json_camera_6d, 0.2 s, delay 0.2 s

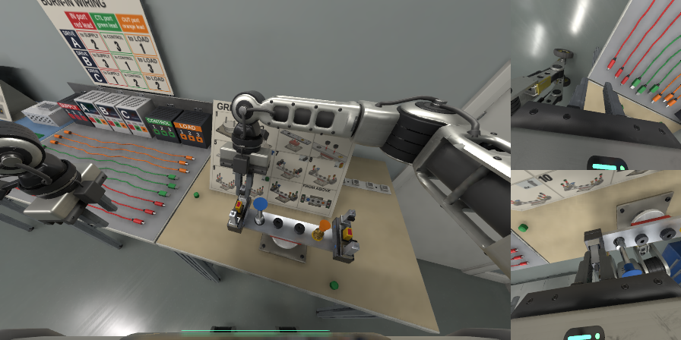R -31 55 445, -9 87 48, 96 20 -17, 13. L -350 105 398, 0 66 75, -1 -75 66, 29. Base. Head 0 49. Camera 1360, 0 -66 -75
{"right": {"position": [-0.031, 0.055, 0.445], "rotation": [0.246, -0.450, 0.858, 0.965, 0.200, -0.172], "gripper": 0.013}, "left": {"position": [-0.350, 0.105, 0.398], "rotation": [-1.000, 0.007, -0.005, -0.008, -0.754, 0.656], "gripper": 0.029}, "base": [0.000, 0.000, 0.000], "head": [0.000, 0.851]}

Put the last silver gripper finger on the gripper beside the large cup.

{"right": {"position": [-0.030, 0.056, 0.447], "rotation": [0.247, -0.458, 0.854, 0.965, 0.202, -0.170], "gripper": 0.024}, "left": {"position": [-0.350, 0.105, 0.398], "rotation": [-1.000, 0.007, -0.005, -0.008, -0.754, 0.657], "gripper": 0.029}, "base": [0.000, 0.000, 0.000], "head": [0.000, 0.850]}
